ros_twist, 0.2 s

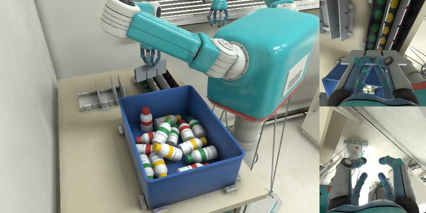R 381 -275 219, -2 -2 -100, -62 -79 3, 42, tips 0 -28 123, 27 0 123, 0 28 123, -28 0 123. L 379 231 183, 1 1 -100, 47 -88 -1, 3, tips 0 8 122, 8 0 123, 0 -9 123, -9 0 122. Base. Camera -313 923 693, 54 -58 -60, -74 -68 -1

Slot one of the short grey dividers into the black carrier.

right_twist: {linear: {x: 0.000, y: 0.000, z: 0.000}, angular: {x: 0.00, y: 0.00, z: 0.00}}
right_gripper: {position: 0.042}
right_thumb: {thumb_x: 0.000, thumb_y: 0.000, thumb_z: 0.000}
right_index: {index_x: 0.000, index_y: 0.000, index_z: 0.000}
right_middle: {middle_x: 0.000, middle_y: 0.000, middle_z: 0.000}
right_ring: {ring_x: 0.000, ring_y: 0.000, ring_z: 0.000}
left_twist: {linear: {x: -0.106, y: -0.112, z: -0.050}, angular: {x: -0.01, y: 0.00, z: -0.74}}
left_gripper: {position: 0.000}
left_thumb: {thumb_x: 0.000, thumb_y: 0.000, thumb_z: 0.000}
left_index: {index_x: 0.000, index_y: 0.000, index_z: 0.000}
left_middle: {middle_x: 0.000, middle_y: 0.000, middle_z: 0.000}
left_ring: {ring_x: 0.000, ring_y: 0.000, ring_z: 0.000}
cmd_vel: {linear: {x: 0.000, y: 0.000}, angular: {z: 0.00}}
